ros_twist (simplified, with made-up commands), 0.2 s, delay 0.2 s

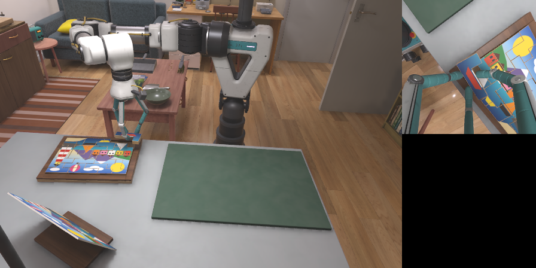R 409 -332 65, 0 1 -100, 58 -82 0, 28, tips 0 -20 199, 19 10 200, -17 9 199. Base. Camera 1127 24 615, -81 -13 -58, -18 98 4

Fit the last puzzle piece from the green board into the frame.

twist: {linear: {x: -0.003, y: -0.006, z: -0.006}, angular: {x: 0.00, y: 0.00, z: 0.00}}
gripper: {position: 0.013}
thumb: {thumb_x: 0.000, thumb_y: 0.000, thumb_z: 0.000}
index: {index_x: 0.000, index_y: 0.000, index_z: 0.000}
middle: {middle_x: 0.000, middle_y: 0.000, middle_z: 0.000}
cmd_vel: {linear: {x: 0.000, y: 0.000}, angular: {z: 0.00}}
